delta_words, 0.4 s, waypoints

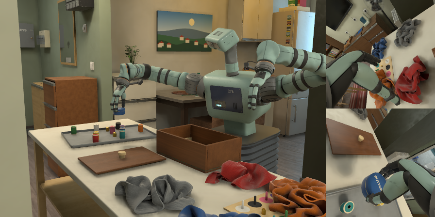R -210 278 1554, 0 100 1, -42 1 -91, 51, tips 13 7 105, 17 70 105, 3 70 105. L 314 179 1100, 0 100 0, 50 0 87, 81, tips 13 10 103, 18 -89 104, 3 -90 105. Base. Camera 442, 0 17 98, 100 0 0

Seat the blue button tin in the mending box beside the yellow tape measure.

R right 116 up 8 near 101 ccw 6 close 14t501519498i499488499m501492499 L right 0 B500500500
